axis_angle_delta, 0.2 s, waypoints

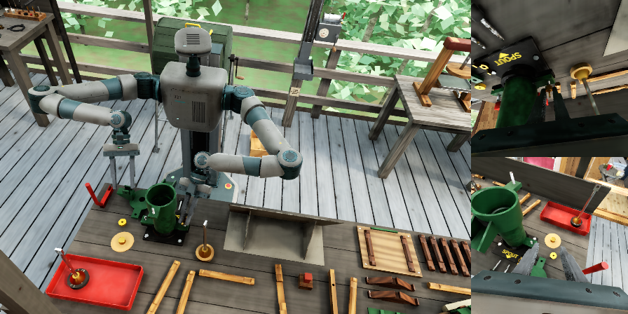R 589 -159 205, 65 17 -74, 26 -97 0, 55. L 640 94 102, 70 -16 -69, 22 97 0, 17. Base. Camera 1307 310 1206, -69 -4 -72, -14 99 8

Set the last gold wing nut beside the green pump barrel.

right position: 0.0 0.0 0.0
left position: -1.1 0.0 1.0; rotation: -0.71 0.14 -0.70 0.1; gripper: 0.0
base: 0.0 0.0 0.0
